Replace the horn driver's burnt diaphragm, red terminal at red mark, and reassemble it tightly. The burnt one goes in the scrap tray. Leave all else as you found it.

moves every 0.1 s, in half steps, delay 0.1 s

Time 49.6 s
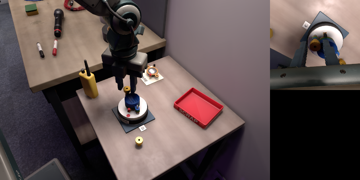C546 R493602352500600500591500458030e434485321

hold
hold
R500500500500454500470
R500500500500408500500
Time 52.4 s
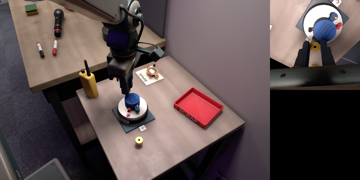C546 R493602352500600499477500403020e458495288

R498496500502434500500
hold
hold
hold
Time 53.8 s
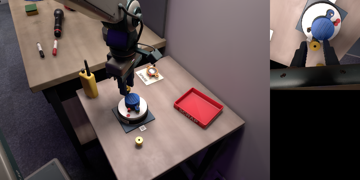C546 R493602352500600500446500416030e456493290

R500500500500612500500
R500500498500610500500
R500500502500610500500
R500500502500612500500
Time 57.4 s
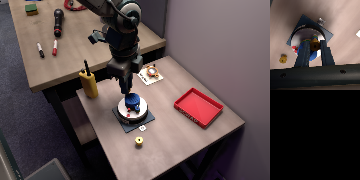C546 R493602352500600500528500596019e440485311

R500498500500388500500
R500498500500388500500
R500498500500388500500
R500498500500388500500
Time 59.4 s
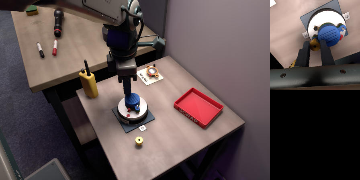C546 R493602352500600500516500401019e461498284

hold
hold
R500496500
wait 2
R500496500500546500510
R500496500500592500500
R500498500500610500500
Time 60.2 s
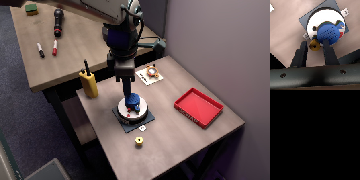C546 R493601352501600500494500400029e460497285

R500500500500612500500e477480527
R500500500500612500500
R500500500500612500500
R498500500500612500500
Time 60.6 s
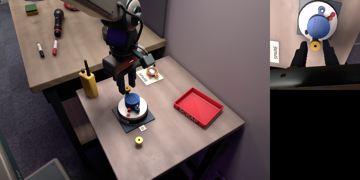C546 R493601352501600500423500436029e455492291

R500500500502612500500
R500500500500610500500
R500500500500610502500
R500500500500612502500
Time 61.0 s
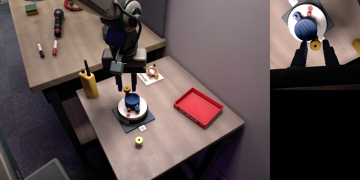C546 R493601352500600500401500513029e449488298

R500500500500612500500
R500500500500612500500e483492522
R498500500500612500500
R500500498500612500500
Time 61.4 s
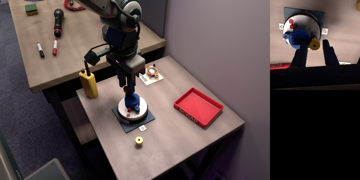C546 R493601352500600500442500582029e445487304

R500500502500610500500
R500498500500610500500
R500500500500612500500
R500500500500612500500
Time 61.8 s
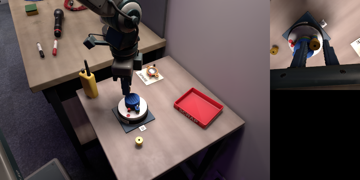C546 R493601352500600500520500598029e441485310

R500500500500612500500e488500519
R500500500500612500500
R500500498500612500500
R500500500500610500500
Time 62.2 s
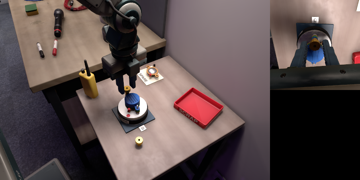C546 R493601352500600500586500551029e438485314

R500500500500610500500
R500500500500612500500
R500500500500604500500
R500500500500566500500
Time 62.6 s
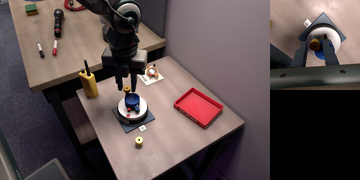C546 R493601352500600500596500473029e434485320

hold
R500500500500504500500
hold
hold
hold
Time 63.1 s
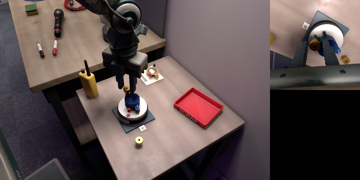C546 R493601352500600500589500454029e433485322

hold
hold
R500502500
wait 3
R500500498500454500471
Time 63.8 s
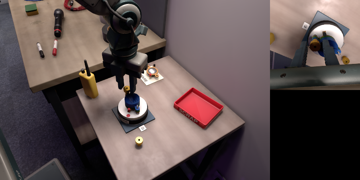C546 R493602352500600500589500455029e433486322

R500500498500408500500
R500498500500390500500e518498470
R500498500500388500500
R500498500500388500500
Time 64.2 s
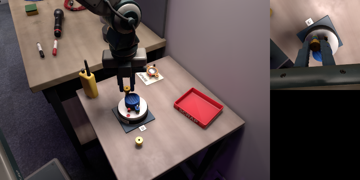C546 R493602352500600500599500516020e436485318

R500498500500388500500
R500498500500388500500
R502498500500388500500
R502498500500388500500
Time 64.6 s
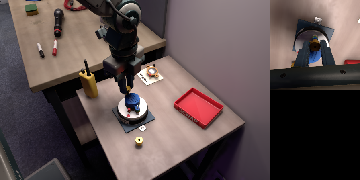C546 R493602352500600500556500583020e439485313

R502498500500390500500
R502498500500390500500e520504470
R502498500500388500500
R502498500500388500500
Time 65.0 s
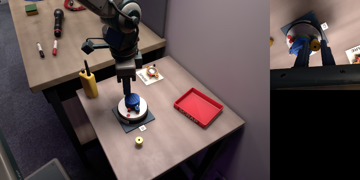C546 R493602352500600500477500597020e442486308

R502498500500388500500
R502498500500388500500
R502498500500388500500
R502498502500388500500
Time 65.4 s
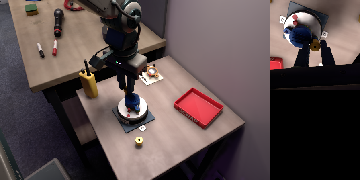C546 R493602352500600500413500550020e446487303

R502498502500388500500e524510467
R500498502502388500500
R500498502502388500500
R500498502500388500500
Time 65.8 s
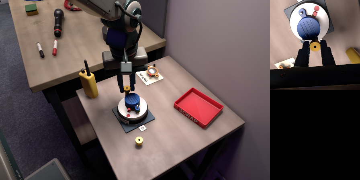C546 R493602352500600500405500470020e451489296

R500498502500388500500
R500498500502388500500e527522463
R500496500502388500500
R500496500500390500500
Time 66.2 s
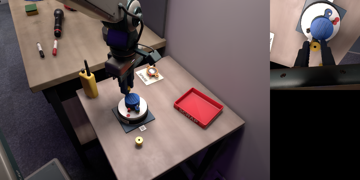C546 R493602352500600500457500410020e456493290

R500496500500396500500
R500496500500434500500
R500496500500476500500
hold
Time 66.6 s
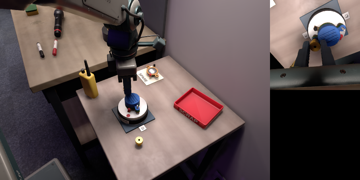C546 R493602352500600500515500401020e461498284

hold
R500500500500500500500
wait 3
R500498500500546500510
R498498500500592500509
R498498500500610500500
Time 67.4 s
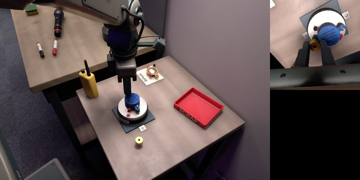C546 R493602352500600500504500400020e460497285

R500498500500610500500
R500500500500612500500
R500500500500612500500
R500500500500612500500e479486526
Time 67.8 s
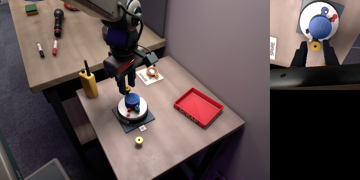C546 R493601352500600500430500429029e454491292

R500500500500612500500
R500500500500612500500
R498498500500612500500
R500498500500612500500
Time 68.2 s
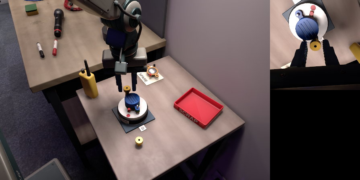C546 R493601352500600500400500503029e449489299

R500500500500610500500
R500500500500610500500
R500500498500612500500
R500500500500612500500
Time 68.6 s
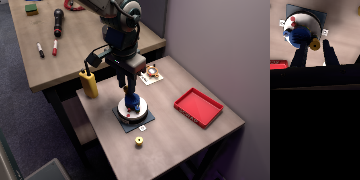C546 R493601352501600500434501575029e444486305

R500500500500612500500e488496519
R500500500500612500500
R500500500502612500500
R500500502502610500500
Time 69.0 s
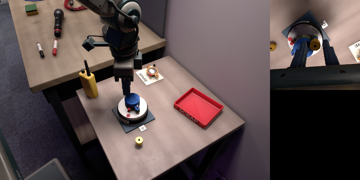C546 R493601352500600500511500599029e441486310

R500500500500610500500
R500500500500612502500
R500500500500612500500
R500500498500612500500
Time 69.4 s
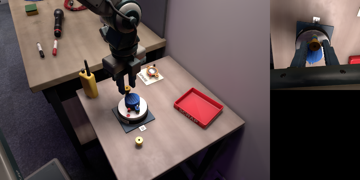C546 R493601352500600500580500560029e438485315

R498500500500612500500
R500500500500612500500e488502519
R500500500500604500500
R500500500500566500500
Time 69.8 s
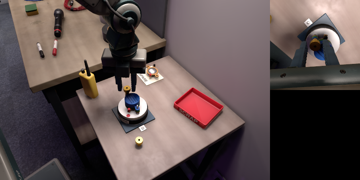C546 R493601352500600500598500482029e434485320

hold
hold
hold
R500500500500454500470
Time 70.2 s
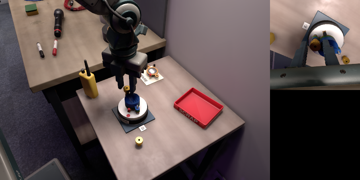C546 R493601352500600500589500455029e433485321

R500500498500408500500
R500500500500390500500
R500500500500388500500
R500500500500388500500
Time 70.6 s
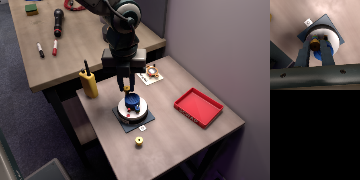C546 R493601352500600500600500505019e435485318

R500500500500388500500
R500498500500388500500e519500472
R500498498500388500500
R500500498500388500500
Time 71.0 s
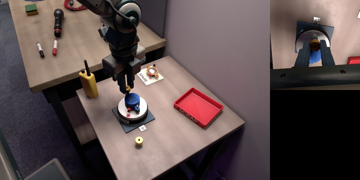C546 R493601352500600500564500577019e438485313

R500500500500388500500
R500500500500390500500
R500500500500390500500
R500500500500388500500
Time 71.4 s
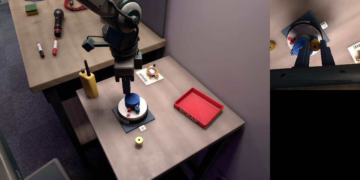C546 R493601352500600500487500599019e442486308

R502498500500388500500e520508470
R502498500500388500500
R500500500500388500500
R500500500500388498500
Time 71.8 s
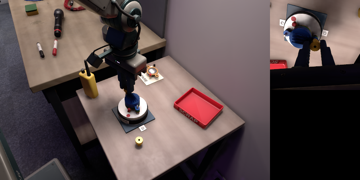C546 R493601352500600500419500558019e446487303

R500500500502390498500
R500498500500390500500
R500500500500388500500e528516467
R500500500500388500500
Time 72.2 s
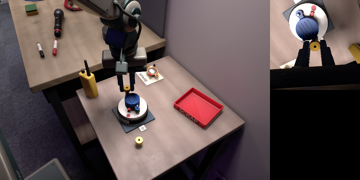C546 R493601352500600500402500480019e450489297

R500500500500388500500
R500500500500388500500
R500500500500390500500
R500500500500390500500
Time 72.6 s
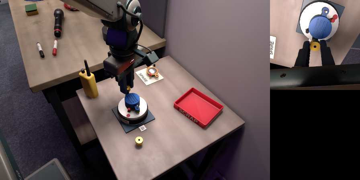C546 R493601352500600500448500414019e455493290

R500498500500396500500e528528465
R500498500500434500500
R500500500500476500500
R500500500500496500500
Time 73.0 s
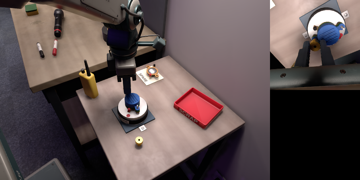C546 R493601352500600500514500401019e460497284

hold
hold
hold
R500496500
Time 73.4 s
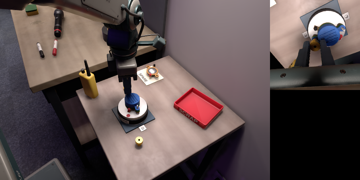C546 R493601352500600500516500401019e461498284

R500492500
hold
hold
hold
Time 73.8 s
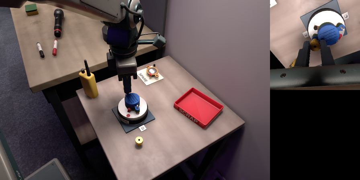C546 R493600352500600500516500401019e460497284

R498484500
R502470500500504500500
R514468504500528500500
R527478509500554502500
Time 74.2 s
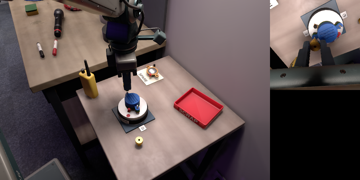C546 R494596352500600500512500401019e459496283

R539494513500578502500
R545510513500592500500
R549520514500598498500
R549526514500600500500
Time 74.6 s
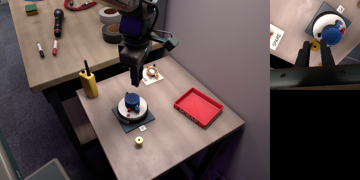C546 R502596354499600500455500411019e459496289

R549528514500600500500e521522539
R549532514498598500500e523526539
R549538514498598500500
R547546514500596500500
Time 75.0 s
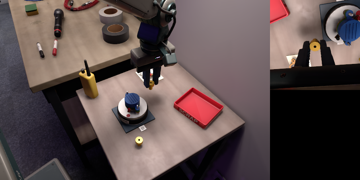C546 R512602357499600500407499464019e463500298

R539554511500580498500
R527558507500560498500
R514550504500532500500
R506536503
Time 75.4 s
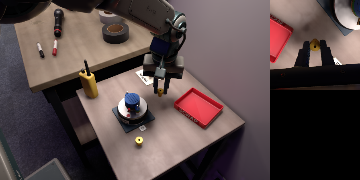C546 R520614359500600500401500516019e467507306

R500518500
R498506500500500500500
hold
hold
R500500500
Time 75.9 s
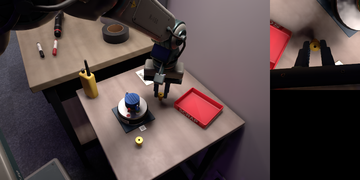C546 R520618359500600500402500518019e469509308

R500504500
R500508500
R500510500
R500508500
R500508500
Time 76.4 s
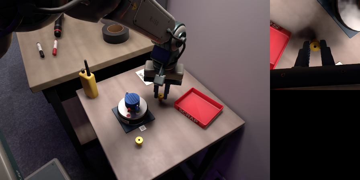C546 R520619359500600500402500518019e470510308

R500500500
hold
hold
hold
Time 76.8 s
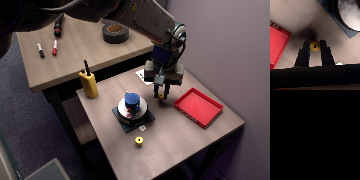C546 R520619359500600500402500518019e470510308

hold
hold
R500500500500500500515
hold
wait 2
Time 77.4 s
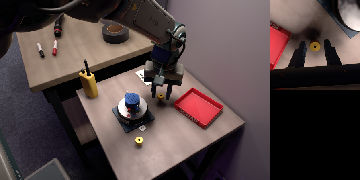C546 R520619359500600500402500518034e470510308

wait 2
R500482500500502500525
R496462498500508500500
R489446493500532498500
R479444487500560500500
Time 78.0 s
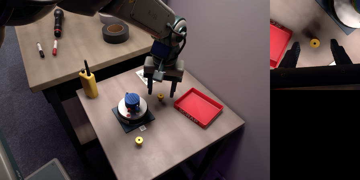C546 R520614359500600500403500523059e468508307

R472448484500582500500
R468460482500594500500
R468470480500598500500
R468476480500598502500
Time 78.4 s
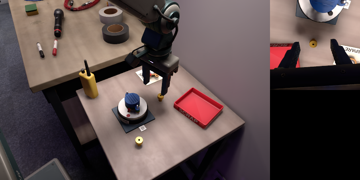C546 R514604356501600500434500575059e458498308

R468478480500596502500
R468480480500596502500
R468482478500598500500e462472501
R468484478500598500500
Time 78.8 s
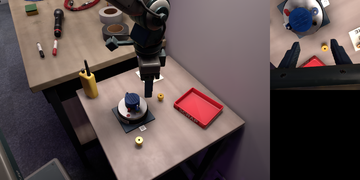C546 R507599351500600500499500600059e449491311

R468484480500598500500
R470488482500596502500
R472496483500590502500
R476506483500578500500
